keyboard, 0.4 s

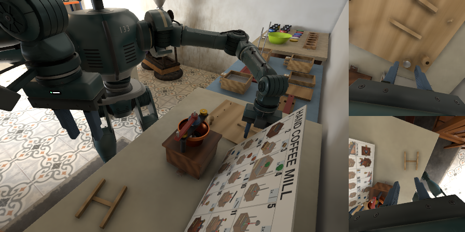R -181 240 255, -1 100 0, -100 -1 9, 40. L 282 458 457, 0 100 0, 90 1 -44, 42. Base. Camera 512, -1 62 79, 100 2 0

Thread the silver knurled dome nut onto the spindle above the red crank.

L> a1 f24
